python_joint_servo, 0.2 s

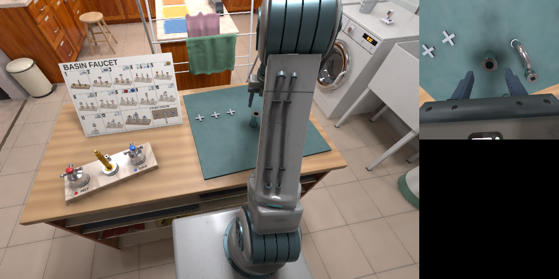R joints 7 26 -16 104 10 51 -8, 522 -164 139, 0 1 -100, -34 -94 -1, 56. Torso joints 539. Base. Camera -4 135 681, 58 -11 -80, -19 -98 0
arm.servo_j([0.121, 0.458, -0.285, 1.817, 0.170, 0.894, -0.142])
arm.gripper.move(0.056)
torso.move(0.539)
base.move(0.000, 0.000, 0.000)

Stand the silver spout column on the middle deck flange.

arm.servo_j([0.129, 0.481, -0.280, 1.830, 0.178, 0.855, -0.151])
